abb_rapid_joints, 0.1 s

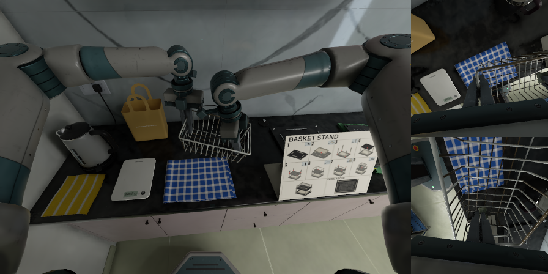R joints 103 24 -102 118 98 -95 19, 491 -122 1095, 1 -28 -96, 96 -26 9, 3. L joints 101 25 -96 101 102 -86 64, 577 69 1116, -4 -2 -100, -19 -98 3, 5. Torso joints 804. Base. Head 0 46. Camera 136 0 1530, 69 0 -72, 0 -100 0
T_ROB_R: MoveAbsJ [103.5,23.6,-101.9,118.4,97.7,-94.9,18.6], vmax, fine, tool0;
T_ROB_R: g_MoveTo 2.8;
T_ROB_L: MoveAbsJ [100.9,25.2,-96.3,101.2,101.5,-85.7,63.8], vmax, fine, tool0;
T_ROB_L: g_MoveTo 5.4;
Set_torso [804.2];
Set_base [0.0,0.0,0.0];
Set_head [-0.1,45.9];

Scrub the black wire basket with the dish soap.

T_ROB_R: MoveAbsJ [103.0,24.2,-102.2,110.8,97.1,-95.7,10.6], vmax, fine, tool0;
T_ROB_R: g_MoveTo 0.0;
T_ROB_L: MoveAbsJ [100.7,25.4,-96.1,101.0,101.7,-85.4,63.8], vmax, fine, tool0;
T_ROB_L: g_MoveTo 0.0;
Set_base [-0.1,-0.1,0.0];
Set_head [-0.2,45.9];
